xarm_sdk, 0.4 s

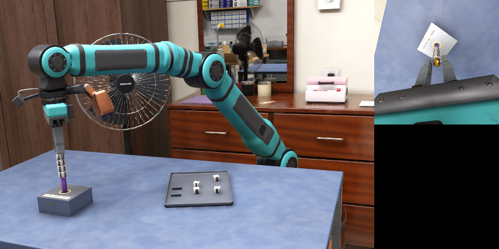R 690 -720 167, 0 0 -100, -93 -36 0, 22. Base. Camera 1814 -417 470, -97 3 -22, 4 100 -5
arm.set_servo_cartesian([689.9, -720.2, 167.5, -179.9, -0.1, -69.0])
arm.set_gripper_position(170)
base.move(0.0, 0.0, 0.0)

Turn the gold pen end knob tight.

arm.set_servo_cartesian([689.7, -720.2, 167.8, -180.2, 0.3, -60.9])
arm.set_gripper_position(77)
base.move(0.0, -0.1, 0.0)
